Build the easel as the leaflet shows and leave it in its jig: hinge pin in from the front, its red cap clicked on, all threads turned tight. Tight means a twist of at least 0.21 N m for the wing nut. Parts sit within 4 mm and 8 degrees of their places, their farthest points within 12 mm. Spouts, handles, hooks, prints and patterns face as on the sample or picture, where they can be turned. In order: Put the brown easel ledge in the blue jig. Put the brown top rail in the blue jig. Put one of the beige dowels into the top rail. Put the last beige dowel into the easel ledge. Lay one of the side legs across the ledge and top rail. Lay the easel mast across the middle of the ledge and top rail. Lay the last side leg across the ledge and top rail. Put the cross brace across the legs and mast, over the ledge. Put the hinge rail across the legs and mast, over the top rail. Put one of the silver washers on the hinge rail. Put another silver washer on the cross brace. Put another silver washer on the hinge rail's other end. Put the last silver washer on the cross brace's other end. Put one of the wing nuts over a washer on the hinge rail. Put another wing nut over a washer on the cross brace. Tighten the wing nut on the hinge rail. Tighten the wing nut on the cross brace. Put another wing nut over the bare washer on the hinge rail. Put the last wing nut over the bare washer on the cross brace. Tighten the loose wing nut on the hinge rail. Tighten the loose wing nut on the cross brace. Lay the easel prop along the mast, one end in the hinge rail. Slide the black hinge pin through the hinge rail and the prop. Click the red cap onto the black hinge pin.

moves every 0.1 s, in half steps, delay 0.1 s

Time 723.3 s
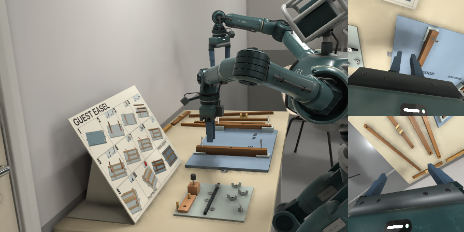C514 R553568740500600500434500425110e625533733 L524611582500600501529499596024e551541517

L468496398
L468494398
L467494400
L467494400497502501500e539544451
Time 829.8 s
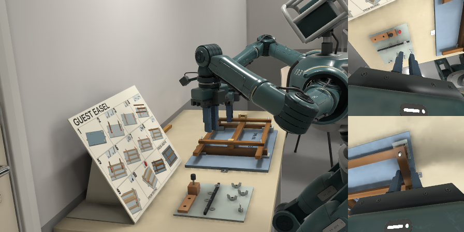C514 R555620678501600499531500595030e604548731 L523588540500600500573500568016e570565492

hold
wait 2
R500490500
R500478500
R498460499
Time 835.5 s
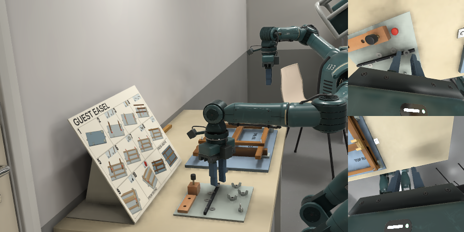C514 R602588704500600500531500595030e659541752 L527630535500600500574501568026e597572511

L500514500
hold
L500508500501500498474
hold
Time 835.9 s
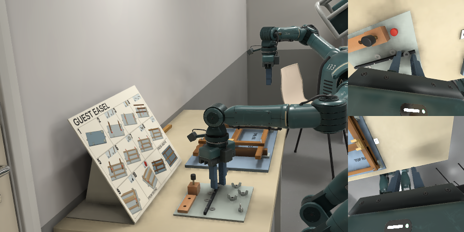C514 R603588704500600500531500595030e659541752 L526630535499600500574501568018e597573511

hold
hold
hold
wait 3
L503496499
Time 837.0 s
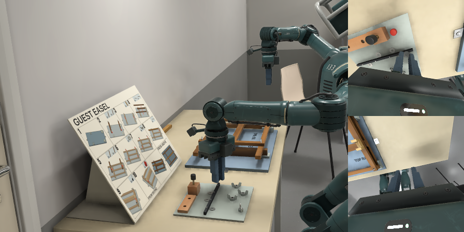C514 R603588704500600500531500595030e659541752 L527621540500600500574500568015e597570512

L512476593
L511484604
L513486605
L513486605
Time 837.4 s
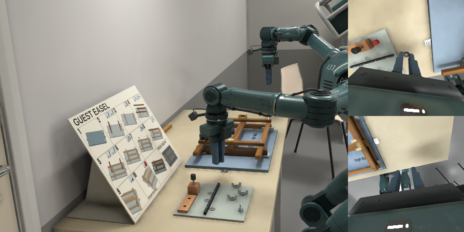C514 R603588704500600500531500595030e659541752 L530618560500600500574500568015e590569517

L513488607
L513486605e460488546
L513486605e460484551
L513486605
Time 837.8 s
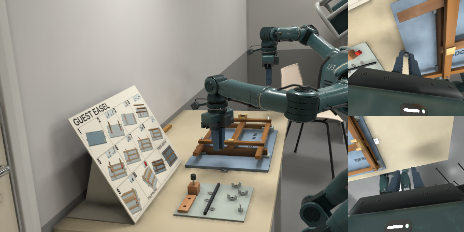C514 R603588704500600500531500595030e659541752 L532615583500600500574500568015e581567527

L511488604
L511486604
L513486605
L513486605
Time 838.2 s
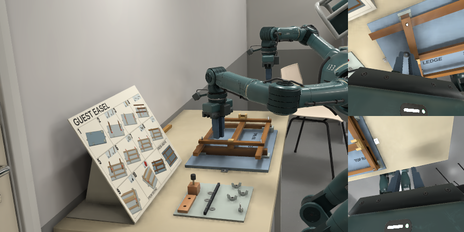C514 R603588704500600500531500595030e659541752 L535612608500600500574500568015e573565542

L511486604
L511486604
L513486605
L513486605
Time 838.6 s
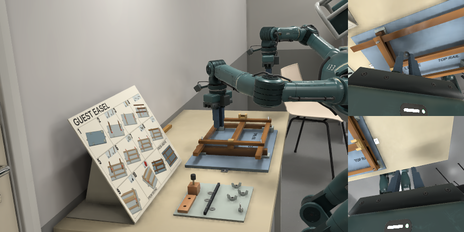C514 R603588704500600500531500595030e659541752 L537609631500600500574500568015e567563561

L511486604
L512488602
L513488605
L513486605
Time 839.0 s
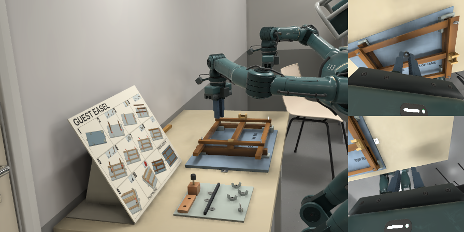C514 R603588704500600500531500595030e659541752 L540606653500600500574500568015e567561582

L511486604
L511486604
L513492600
L510514582
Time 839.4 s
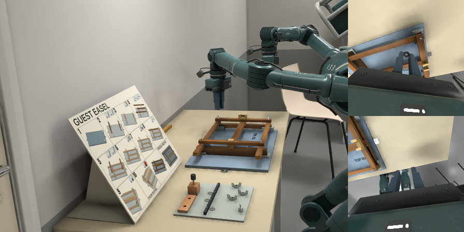C514 R603588704500600500531500595030e659541752 L542604673501600500574500568015e574559606

L505536556
L501540529
L501528509
L500514500
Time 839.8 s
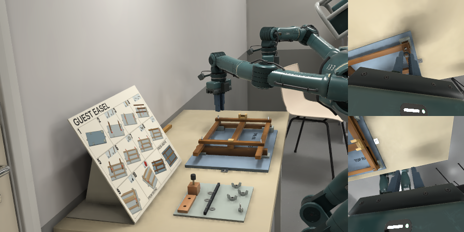C514 R603588704500600500531500595030e659541752 L543611680500600500574500568015e578563614

L498508499
L500506500
L500504500
hold
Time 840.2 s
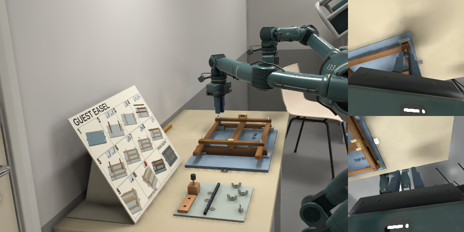C514 R603588704500600500531500595030e659541752 L543612680500600500574500568015e577564614

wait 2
L496506500
L493512501
L493512501
L497510501
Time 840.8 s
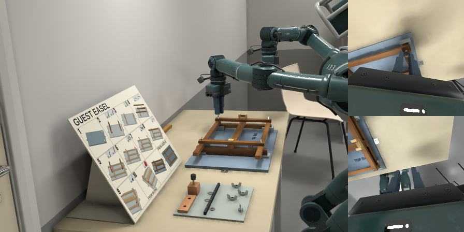C514 R602588704500600500531500595030e659541752 L542614681500600500574500568015e578565615

L501508498
L501508498499498502500
L501506498
L500506500500500500500
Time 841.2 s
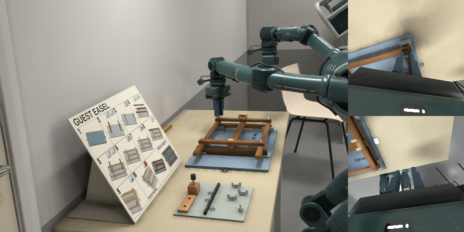C514 R603588704500600500531500595030e659541752 L542615680499600500573501568015e577565614

hold
hold
hold
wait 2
L500504500
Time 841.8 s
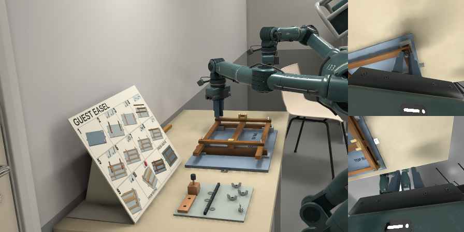C514 R603588704500600500531500595030e659541752 L542616680499600500573500568015e577566614

L500506500
L500508500
L500508500
hold
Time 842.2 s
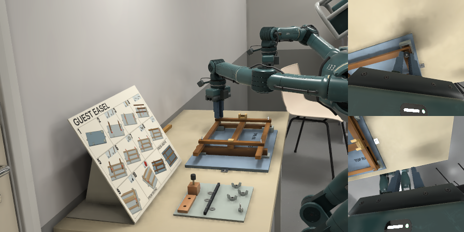C514 R603588704500600500531500595030e659541752 L542617680499600500573500568015e577566614

hold
hold
L499500502500500500510
L499500502500500500509
hold
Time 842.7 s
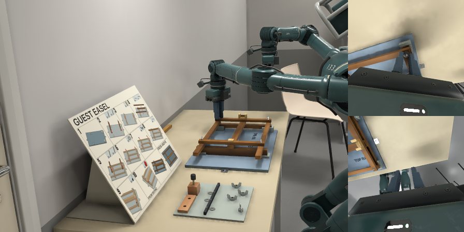C514 R603588704500600500531500595030e659541752 L542617681499600500573500568020e577566615

hold
hold
hold
L500486500
L500470496
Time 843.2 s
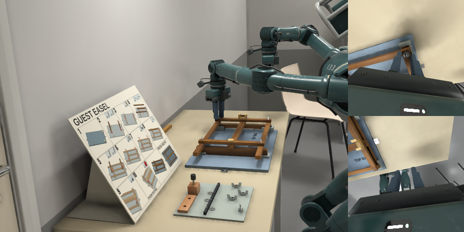C514 R602588704500600500531500595030e659541752 L542617681499600500573500568024e578566615

L499452482500498500500
L494444463500496500503
L488462430500492500500
L485490403500490500500
